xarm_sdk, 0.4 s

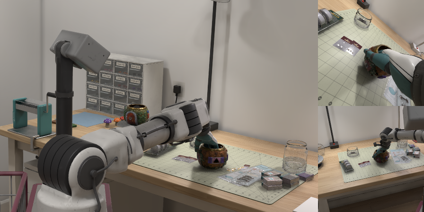R 737 631 33, -9 -10 -99, 69 71 -14, 18, tips 67 89 86, 30 106 120, 6 138 116, -19 102 123. Camera 293 -1223 674, 14 96 -22, 99 -14 4
arm.set_servo_cartesian([737.3, 631.1, 33.2, -172.1, 0.4, 136.0])
arm.set_gripper_position(160)
arm.move_thumb(67.2, 89.1, 86.2)
arm.move_index(30.1, 106.2, 120.5)
arm.move_middle(5.9, 138.3, 116.1)
arm.move_ring(-18.6, 101.7, 123.2)

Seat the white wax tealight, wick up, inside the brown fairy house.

arm.set_servo_cartesian([737.2, 631.1, 32.9, -172.0, 0.4, 136.0])
arm.set_gripper_position(227)
arm.move_thumb(67.7, 88.7, 86.2)
arm.move_index(31.2, 124.6, 112.7)
arm.move_middle(5.9, 133.7, 119.1)
arm.move_ring(-19.8, 122.9, 115.0)
